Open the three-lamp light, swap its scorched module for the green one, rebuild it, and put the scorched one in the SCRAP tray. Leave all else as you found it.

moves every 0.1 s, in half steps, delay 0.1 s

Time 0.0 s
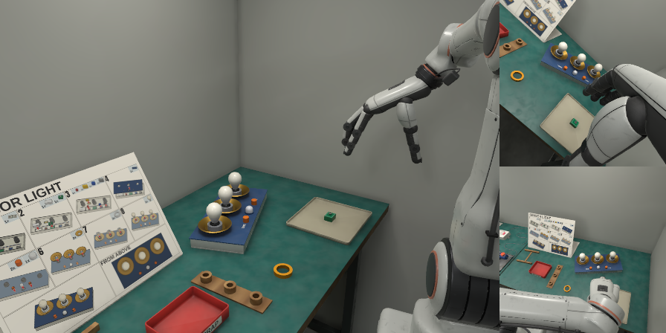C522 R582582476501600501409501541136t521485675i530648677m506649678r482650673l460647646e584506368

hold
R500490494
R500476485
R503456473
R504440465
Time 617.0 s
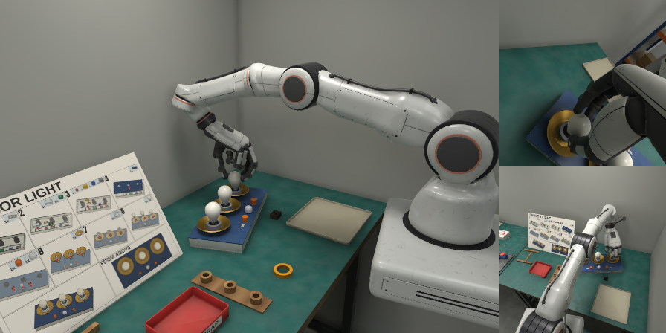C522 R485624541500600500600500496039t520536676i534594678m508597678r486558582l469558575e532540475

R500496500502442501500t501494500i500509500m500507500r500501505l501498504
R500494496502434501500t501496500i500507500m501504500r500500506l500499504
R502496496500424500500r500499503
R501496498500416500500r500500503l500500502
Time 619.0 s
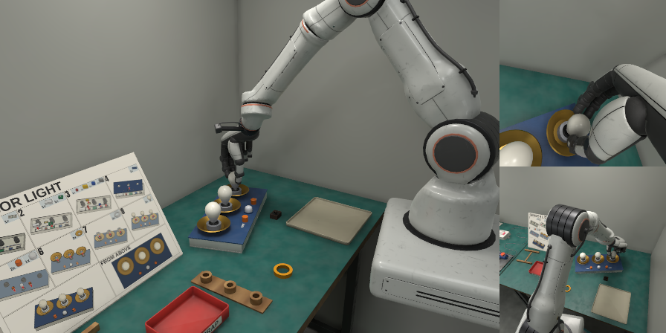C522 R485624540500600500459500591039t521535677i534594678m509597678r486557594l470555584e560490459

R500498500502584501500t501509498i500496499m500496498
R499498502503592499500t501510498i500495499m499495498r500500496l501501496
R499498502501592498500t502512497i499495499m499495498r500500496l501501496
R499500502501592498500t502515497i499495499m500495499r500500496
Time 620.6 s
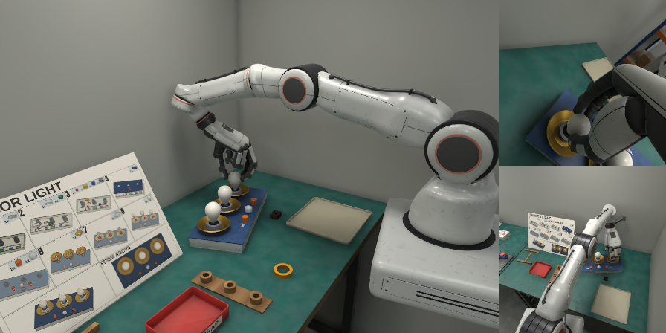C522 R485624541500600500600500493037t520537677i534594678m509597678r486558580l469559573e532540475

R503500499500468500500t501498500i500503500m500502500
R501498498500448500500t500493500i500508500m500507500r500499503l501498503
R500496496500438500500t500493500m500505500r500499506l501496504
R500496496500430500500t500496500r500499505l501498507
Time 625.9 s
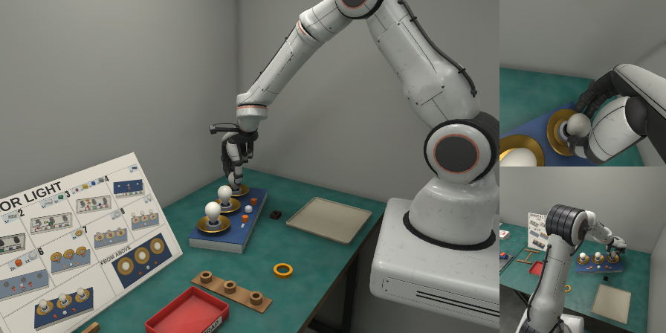C522 R485625539501600500461500592043t521535677i533599678m509597678r486557594l470556585e559490459

R502496501499500502500t500499500i500494500m499500500
Ri500494500m500501500
Rt500503499i500498499m500497499
Rt501511498i499497498m500494498r500500497l500500498
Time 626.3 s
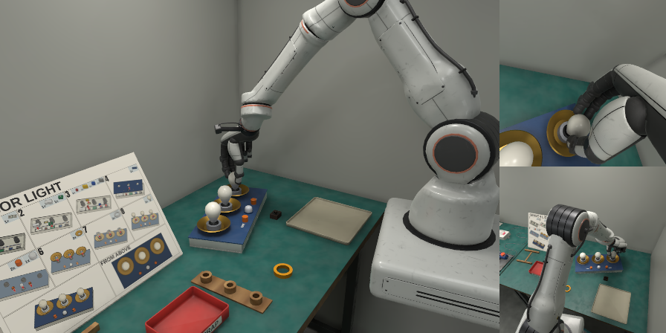C522 R484624540500600500457500590039t521534677i534593679m508596678r486557594l470556585e560490460

R503498499500516500500t501512498r500500496l501500496
R502498501500548500500t501512498i499495499m500495498r500500496
R500498500500572500500t501513497m500494498r500500496l501501496
R500500500500580500500t502515497i499494499m500493498r500500496l501501496
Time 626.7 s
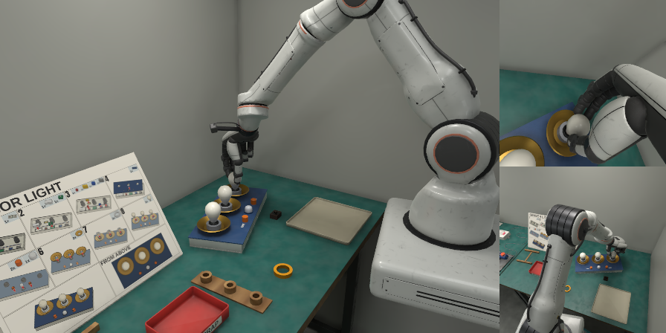C522 R485624540500600500472500596035t521536676i533592677m509594678r486557590l470556581e558491459

R502500501501582498500t504516497m500492498r500500496
R502502501501582498500t507518496i499493498m500491497r500501496l500501497
R500502500501582498500t510520495r499501496l500500497
R497502501499584497500t514519496m499492497r499501496l500501497
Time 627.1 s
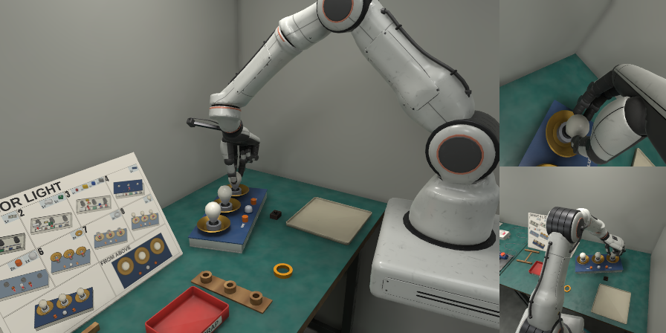C522 R485624540499600500533500594033t513537676i534591678m509593678r487557586l470557577e548498459

R497502501498568499500t515519496i498493498r499501497l500501497
R503504499498534499500
Rm499489496r500502498l500501498
Rt502516496
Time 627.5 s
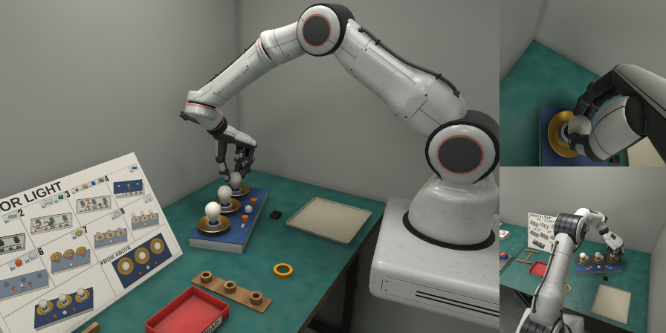C522 R484624541499600501571500570031t524540676i534590677m509595678r486558581l469558573e540509462

R504504495
Rt501509498i499496499m500494498
Rt500501500i500499500m500499500r500499501l500500501
Rt500499500i500501500m500501500
Rt500498500i500502500m500501500
Rt500498500i500502500m500502500
Rt500498500i500502500m500503500
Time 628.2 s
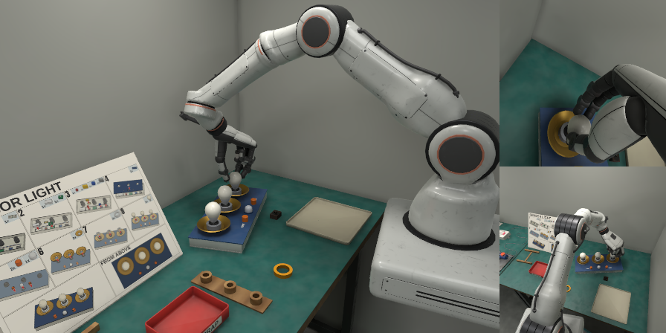C522 R484624541500600500572500570035t524538676i534592678m508596678r486558581l469559573e540509463

R503500499t499492500i500510500m500508500r500499503l500499502
Rt498489500i499513500m500508500r500500505l501497507
Rt498493500i499510500r500499504l501498504
Ri500503500r500499508l502497505
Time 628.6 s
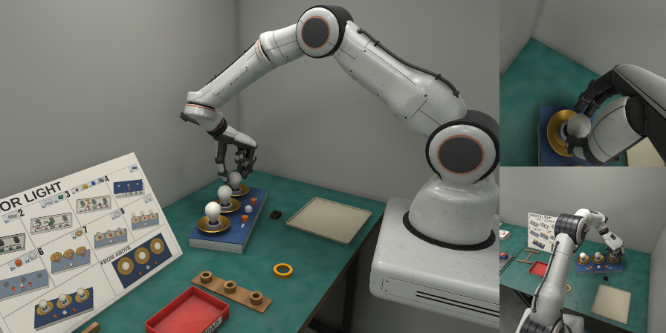C522 R485625540500600500572500570052t523530676i534602678m508604678r486558584l469557576e540509463

R502492501l501498504
R503468499r500500506
R507448494t499504500i500498500m500496500l500501504
R529458477500496500500i500496500m500495500
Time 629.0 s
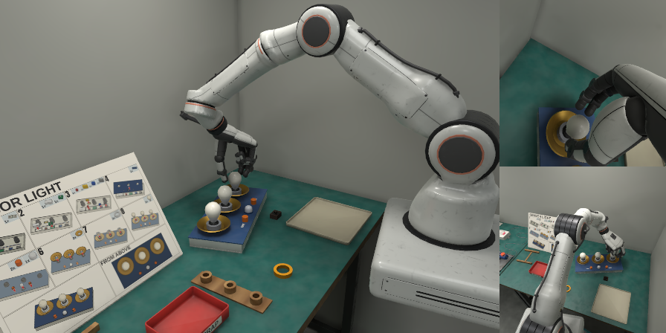C522 R485622540500600500572500570057t522527676i534605678m508605678r486557592l470554582e540508462

R551486460500490500500t499504500i500496500
R566512450500486500500t500501500i500499500m500499499
R570530445501484498500t500508499i499497500m500496499r499501498l501500498
R573540444501484498500t500500501i499500500m500499500r499500500l501500500
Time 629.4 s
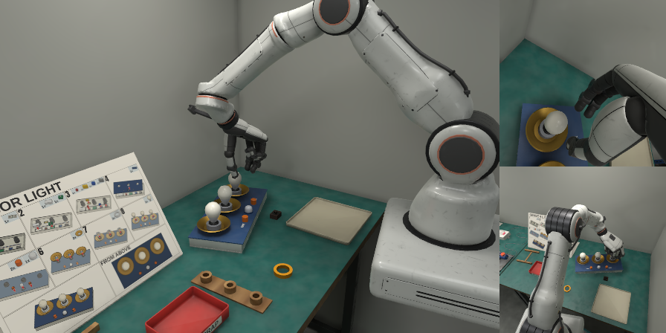C522 R494618533499600500567500574048t521532676i534601678m508601678r486557593l470556585e548497457

R573540444500484500500t500506499i500497499m500496499r500500499l500500498
R569536448500484500500t500497501i501500501m500502501r500500502l500500501
R563532452499486497500i501500501r500500501
R554528458499490497500
